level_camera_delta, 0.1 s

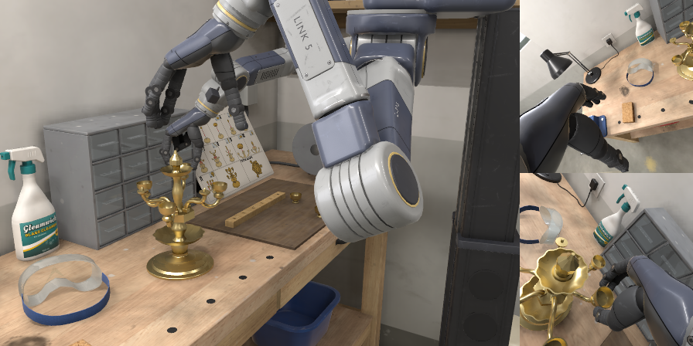R -181 312 1160, 1 100 -5, -100 1 4, 33, tips 15 22 124, 24 70 125, 6 70 125, -10 43 56, -22 41 51. L -82 123 694, 0 100 0, 96 0 -28, 96, tips 15 12 123, 21 -106 124, 4 -106 125, -13 -107 122, -28 -104 102. Base. Camera 536, 0 28 96, 100 0 0

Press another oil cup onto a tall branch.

R500496500500500500513t500493500i500508500m500507500r500498503l500499502 L500500500500500500500 B500500500
